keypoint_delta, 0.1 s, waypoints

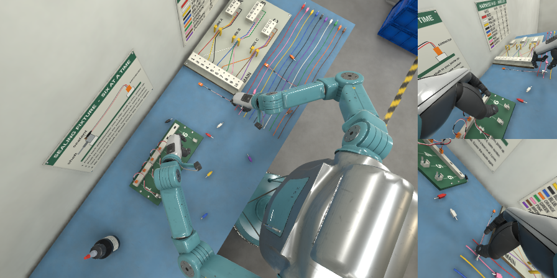R 130 1069 359, 2 100 4, -85 -1 53, 18, tips 15 24 125, 16 70 126, 6 43 74. L -87 969 176, 33 93 15, 38 2 -92, 14, tips 15 -27 124, 15 -67 125, 6 -44 74. Base. Camera 1139, 0 98 20, 100 0 0

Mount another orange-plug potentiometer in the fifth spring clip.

R505514509515498512507498517t500500500i500500500m500500500 L510497504500501487501502497t500500500i500500500m500500499 B499500500
